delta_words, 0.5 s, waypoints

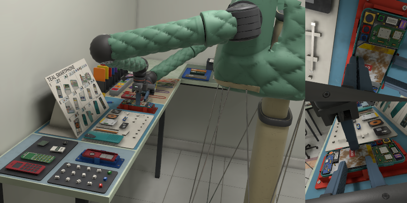R -20 677 1961, -21 33 -92, -98 0 22, 35. L -35 678 1890, 0 100 0, 23 0 97, 2. Base. Camera 723, 2 33 94, 100 -7 0

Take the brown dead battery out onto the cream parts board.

R up 3 away 1 tipaway 1 L left 1 up 5 close 2 B500500500
